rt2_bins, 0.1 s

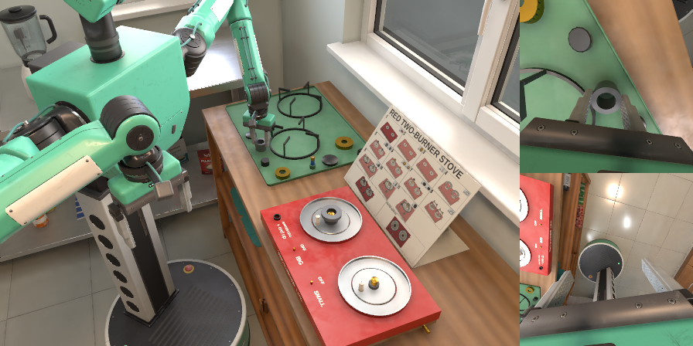R 422 -299 482, -1 0 -100, -30 -95 0, 110. L 161 492 43, 0 0 -100, -100 -10 0, 44. Base. Camera 876 -676 1055, -40 65 -65, 87 49 -6

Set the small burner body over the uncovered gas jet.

0 128 128 128 128 128 128 0 128 128 134 128 128 128 176 128 128 128
